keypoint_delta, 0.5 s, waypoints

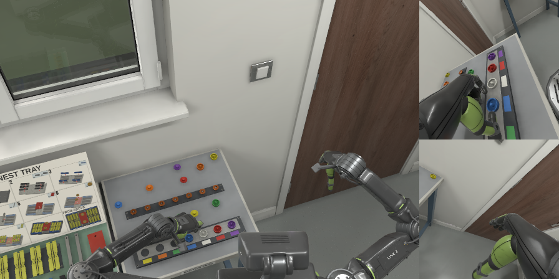R 414 1367 931, 0 100 0, -8 0 100, 96, tips 15 -12 123, 21 106 124, 4 106 125, -13 107 122, -28 104 102. L -70 1584 799, 2 100 1, -77 2 -64, 26, tips 16 -18 107, 17 -75 107, 7 -44 68, -10 -41 61, -22 -40 55. Base. Camera 2406, 0 78 62, 100 0 0

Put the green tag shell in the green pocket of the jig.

R501500501500501499500501499 L593496645506500486489500513t500500499i500498500m500500505r500500505l500501505 B500500500
